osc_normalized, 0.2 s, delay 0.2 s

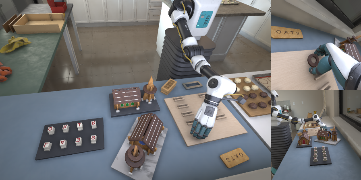R 723 -280 27, 1 0 -100, 79 -61 1, 58, tips 15 9 125, 21 81 126, 4 83 125, -12 89 122, -28 91 109. Base. Camera 998 -679 624, -69 17 -70, 20 98 4

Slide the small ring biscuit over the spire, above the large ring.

[0.000, 0.000, 0.000, 0.000, 0.000, 0.000, 0.31, 0.000, 0.000, 0.000, 0.000, -0.009, -0.003, 0.000, -0.016, 0.000, 0.000, 0.000, 0.000, 0.000, 0.000, 0.000, 0.000, 0.000, 0.000]
